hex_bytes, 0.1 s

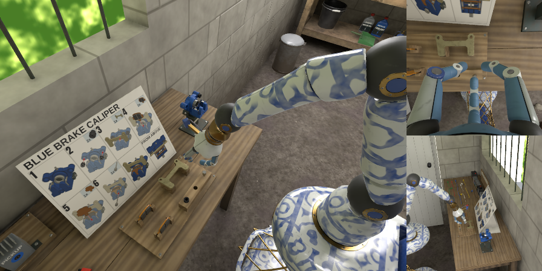R 14 654 462, -29 94 18, 86 18 47, 31, tips 0 -23 147, 20 12 146, -20 11 146. Base. Camera 786, 4 76 65, 100 -5 0

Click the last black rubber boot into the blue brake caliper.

709730817793738805C80800800800800800800800800800800800800
